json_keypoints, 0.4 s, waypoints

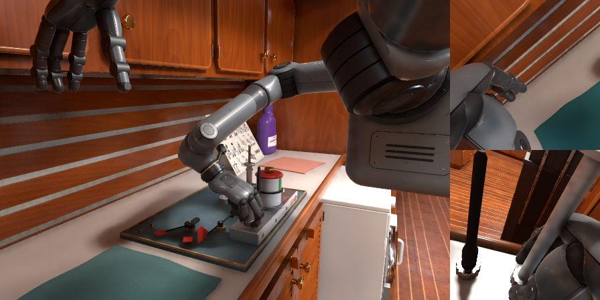R 379 -58 63, -11 -29 -95, -98 19 5, 25, tips 16 27 123, 26 69 125, 6 68 124, -13 40 59. L 428 334 397, 0 0 -100, -100 0 0, 96, tips 17 13 122, 29 -106 123, 6 -107 125, -18 -107 121. Base. Camera 48 630 390, 49 -85 -20, -87 -50 -1
{"right": {"points": [391.4, -23.2, 176.7, 400.7, -62.4, 61.4, 356.4, -53.6, 63.7], "thumb": [16.2, 26.5, 123.3], "index": [25.5, 68.9, 124.8], "middle": [5.6, 67.7, 123.7], "ring": [-13.3, 40.2, 58.6]}, "left": {"points": [427.1, 334.6, 516.6, 369.7, 334.5, 396.3, 485.7, 334.4, 396.9], "thumb": [16.9, 12.6, 122.0], "index": [29.1, -106.0, 123.5], "middle": [5.6, -106.9, 124.6], "ring": [-18.0, -107.0, 121.0]}, "base": [0.0, 0.0, 0.000]}

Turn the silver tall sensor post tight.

{"right": {"points": [357.6, -24.0, 176.6, 395.2, -41.6, 61.7, 359.8, -71.2, 64.0], "thumb": [16.0, 25.4, 123.1], "index": [25.4, 69.0, 124.8], "middle": [5.6, 67.6, 124.7], "ring": [-13.2, 40.1, 63.7]}, "left": {"points": [427.9, 335.2, 516.8, 370.4, 334.9, 396.6, 486.4, 334.8, 397.1]}, "base": [-0.1, 0.0, 0.000]}
